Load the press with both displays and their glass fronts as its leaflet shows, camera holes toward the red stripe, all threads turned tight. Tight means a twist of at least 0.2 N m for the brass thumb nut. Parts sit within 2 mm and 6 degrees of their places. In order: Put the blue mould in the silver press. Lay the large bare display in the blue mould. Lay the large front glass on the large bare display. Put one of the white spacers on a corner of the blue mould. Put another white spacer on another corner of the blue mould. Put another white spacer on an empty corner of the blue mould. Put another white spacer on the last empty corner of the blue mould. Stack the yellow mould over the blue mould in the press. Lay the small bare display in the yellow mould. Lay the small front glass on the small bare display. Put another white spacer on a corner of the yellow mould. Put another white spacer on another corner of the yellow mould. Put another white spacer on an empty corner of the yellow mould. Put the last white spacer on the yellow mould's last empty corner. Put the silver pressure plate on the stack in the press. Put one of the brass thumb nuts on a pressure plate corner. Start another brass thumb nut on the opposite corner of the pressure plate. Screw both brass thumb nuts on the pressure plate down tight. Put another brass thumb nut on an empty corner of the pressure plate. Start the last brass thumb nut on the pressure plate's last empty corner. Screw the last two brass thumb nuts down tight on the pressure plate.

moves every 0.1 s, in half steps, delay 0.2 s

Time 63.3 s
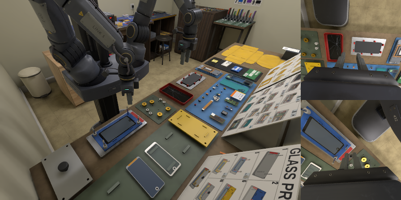C541 R476614376500600500496500600014e430493366 L551595442500600500573500568035e512486488

R493500495
hold
R498502500
hold
hold
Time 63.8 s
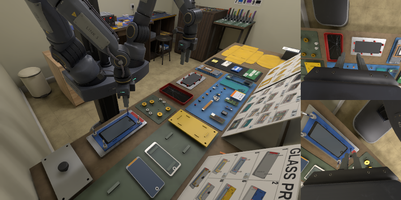C541 R474614373500600500496500600014e427493365 L551595442500600500573500568035e512486488

hold
R498500500
R498504500
R498510500
R498514502
R498510502
hold
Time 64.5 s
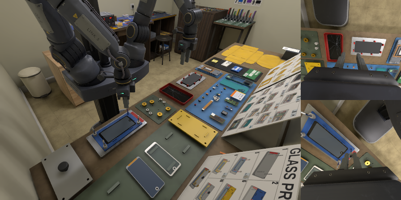C541 R474616373500600500496500600014e428493365 L551595442500600500573500568035e512486488

hold
hold
R498518500e515512490
R498538500e533520486
R498548500e545524487
R498544500e545522493
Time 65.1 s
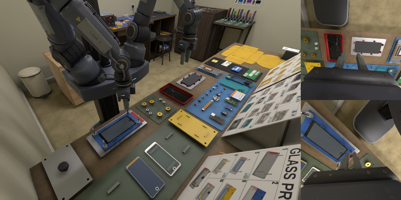C541 R474619373500600500496500600014e430495364 L551595442500600500573500568035e512486488

R498536500e538518496
R498522500e524512497
R498510500e510506499
Re504502500
hold
